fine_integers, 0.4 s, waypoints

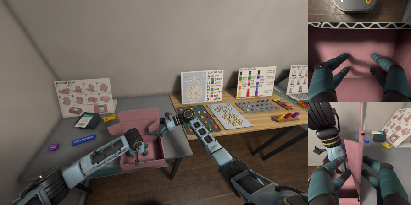R 496 -60 925, 2 94 -34, 100 -2 0, 35, tips 19 -40 131, 19 11 131, -19 12 131, -19 -27 131. L 422 40 801, 14 0 -99, 1 100 0, 51, tips 19 34 132, 19 -34 131, -19 -34 131, -19 34 131. Base. Camera 133 -14 1445, 75 -11 -65, -15 -99 0
49552,-5961,92490,-14724,-14535,-10369,3524,1859,-4012,13146,1857,1132,13139,-1857,1156,13141,-1857,-2690,13101,42188,4035,80070,207,30026,3,5102,1870,3362,13160,1857,-3360,13149,-1857,-3350,13083,-1857,3380,13112,0,0,0

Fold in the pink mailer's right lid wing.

50132,-5653,92437,-14751,-14518,-10384,1630,1859,-2912,12947,1857,-644,12295,-1857,-576,12294,-1857,-1058,12603,42053,4311,78590,126,29935,31,4820,1970,3360,13161,1857,-3072,13245,-1857,-3348,13071,-1857,3354,13110,4,5,0
